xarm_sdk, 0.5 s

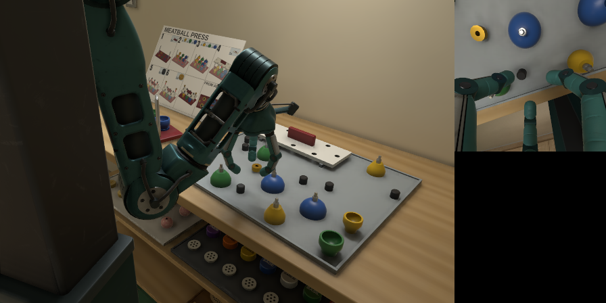R 320 -153 93, 7 0 -100, -98 -20 -7, 49, tips 0 -33 152, 29 17 152, -29 16 152. Base. Camera -317 -308 468, 84 28 -47, 33 -94 3
arm.set_servo_cartesian([320.0, -153.5, 92.7, -176.0, -0.8, -78.8])
arm.set_gripper_position(284)
arm.move_thumb(0.0, -33.0, 152.0)
arm.move_index(28.7, 16.6, 152.3)
arm.move_middle(-28.6, 16.5, 152.3)
base.move(0.0, 0.0, 0.0)

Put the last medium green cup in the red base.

arm.set_servo_cartesian([257.5, -264.6, 94.1, -176.8, -1.8, -98.7])
arm.set_gripper_position(312)
arm.move_thumb(0.0, -36.0, 152.0)
arm.move_index(31.7, 18.5, 152.3)
arm.move_middle(-31.6, 18.5, 152.3)
base.move(-0.1, 0.0, 0.0)
